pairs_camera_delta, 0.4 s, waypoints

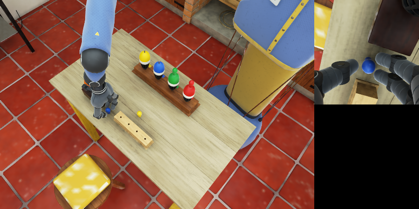R -227 23 1064, -2 47 88, 46 -78 43, 25, tips 0 -25 177, 15 23 178, -15 23 178. Base. Camera 992, 2 -47 -88

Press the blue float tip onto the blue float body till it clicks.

position x=+1 y=+0 z=+0 grip=-10 thumb thumb_x=+0 thumb_y=+6 thumb_z=+0 index index_x=+0 index_y=-4 index_z=+0 middle middle_x=+0 middle_y=-5 middle_z=+0 | base forward=+0 left=+0 turn_left=+0.0
